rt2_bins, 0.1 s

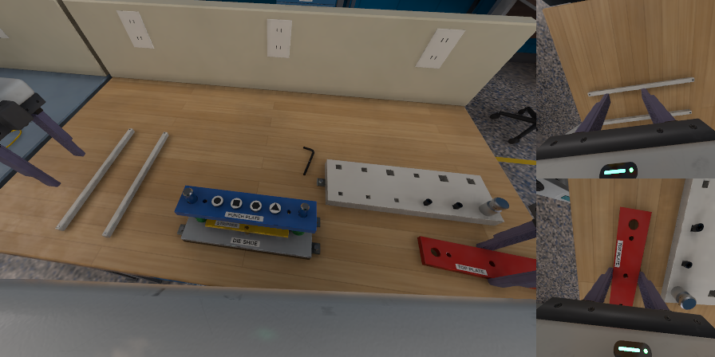R 244 -442 14, 0 0 -100, 98 -18 0, 58. L 400 462 88, 0 0 -100, 99 -10 0, 73. Camera 141 3 449, 56 2 -83, 4 -100 0

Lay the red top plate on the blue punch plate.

0 129 129 134 128 128 128 160 128 128 128 128 128 128 110
